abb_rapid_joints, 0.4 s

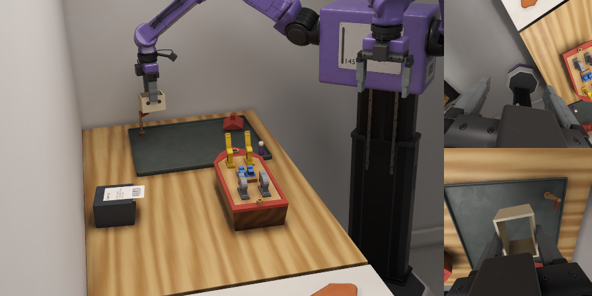R joints 156 46 -53 77 11 -61 -5, 294 -723 1016, 0 -1 -100, -65 -76 1, 59. L joints 146 0 13 64 23 -100 42, 585 174 1246, 0 0 -100, 0 -100 0, 94. Torso joints 828. Base. Camera 1987 564 1739, -79 -47 -41, -49 87 -4
T_ROB_R: MoveAbsJ [155.6,45.6,-52.8,77.4,11.3,-60.7,-4.6], vmax, fine, tool0;
T_ROB_R: g_MoveTo 58.8;
T_ROB_L: MoveAbsJ [145.9,0.0,13.1,63.9,23.2,-99.5,42.4], vmax, fine, tool0;
T_ROB_L: g_MoveTo 94.0;
Set_torso [828.4];
Set_base [0.0,0.0,0.0];

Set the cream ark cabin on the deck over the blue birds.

T_ROB_R: MoveAbsJ [159.0,27.8,-44.3,99.9,9.1,-53.6,-13.1], vmax, fine, tool0;
T_ROB_R: g_MoveTo 39.6;
T_ROB_L: MoveAbsJ [145.9,0.0,13.1,63.9,23.2,-99.6,42.4], vmax, fine, tool0;
Set_base [0.1,0.1,0.0];
